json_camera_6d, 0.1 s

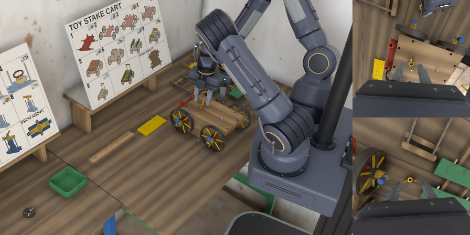R 187 -97 1888, -6 77 64, 21 -61 76, 56. L 96 -65 1722, -6 77 64, 90 32 -31, 36. Base. Camera 1967, 6 -77 -64
{"right": {"position": [0.187, -0.097, 1.888], "rotation": [-0.977, -0.175, 0.124, 0.207, -0.615, 0.761], "gripper": 0.056}, "left": {"position": [0.096, -0.065, 1.722], "rotation": [0.441, -0.551, 0.709, 0.896, 0.323, -0.306], "gripper": 0.036}, "base": [0.000, 0.000, 0.000]}

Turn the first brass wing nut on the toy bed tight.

{"right": {"position": [0.187, -0.097, 1.888], "rotation": [-0.977, -0.175, 0.124, 0.207, -0.615, 0.761], "gripper": 0.056}, "left": {"position": [0.097, -0.055, 1.728], "rotation": [0.495, -0.530, 0.688, 0.867, 0.356, -0.350], "gripper": 0.036}, "base": [0.000, 0.000, 0.000]}
